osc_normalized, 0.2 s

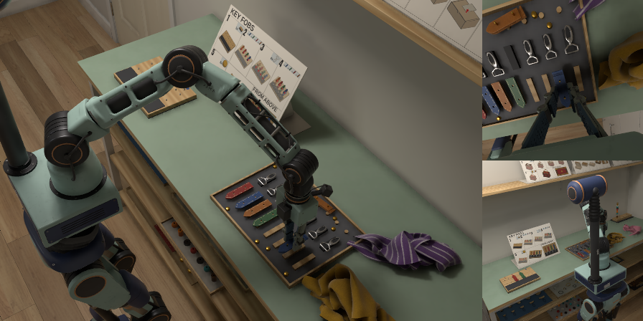R 443 -407 916, 0 0 -100, 3 -100 0, 23. Base. Camera -196 -1124 2211, 38 58 -72, 83 -55 0

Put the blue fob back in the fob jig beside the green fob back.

[0.001, 0.077, 0.000, 0.001, 0.001, 0.083, 0.73, 0.000, 0.000, 0.000]
